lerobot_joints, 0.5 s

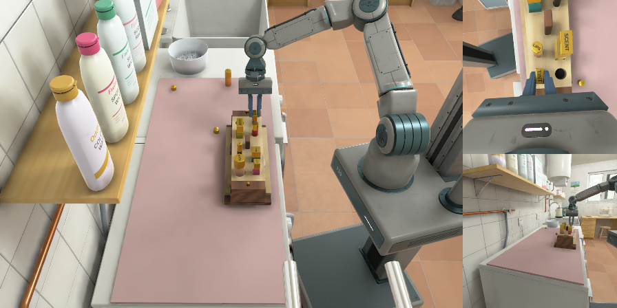R joints -80 -59 -111 102 -34 67 84, 376 -335 141, 11 41 -91, 97 -26 0, 15. Torso joints 583. Base. Camera 692 600 1038, -16 -65 -75, -97 25 -1
{"j1.pos": -79.9, "j2.pos": -59.0, "j3.pos": -110.8, "j4.pos": 101.6, "j5.pos": -33.8, "j6.pos": 67.0, "j7.pos": 83.6, "grip.pos": 14, "t1.pos": 583.2, "forward.pos": 0.0, "left.pos": 0.0, "turn_left.pos": 0.0}

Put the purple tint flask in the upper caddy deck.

{"j1.pos": -80.4, "j2.pos": -59.2, "j3.pos": -111.0, "j4.pos": 101.6, "j5.pos": -34.0, "j6.pos": 67.1, "j7.pos": 83.3, "grip.pos": 9, "t1.pos": 583.0, "forward.pos": 0.0, "left.pos": 0.0, "turn_left.pos": 0.0}
